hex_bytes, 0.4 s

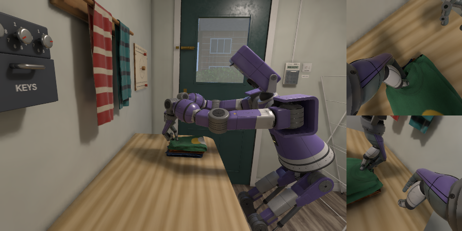R -14 333 1216, -1 99 -16, -87 -8 -48, 14, tips 15 26 124, 15 67 125, 6 43 75, -10 40 66. L 19 376 1038, 55 83 1, 83 -55 -9, 0, tips 15 -38 125, 17 -52 126, 6 -43 74, -10 -40 66. Base. Camera 449, 0 21 98, 100 -2 0

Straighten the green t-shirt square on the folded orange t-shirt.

800800800800800800DB18008008008008008008008008008008008008017D3801800800800FFF8057BF7EA7FE81C7F5800800800800800800800800800
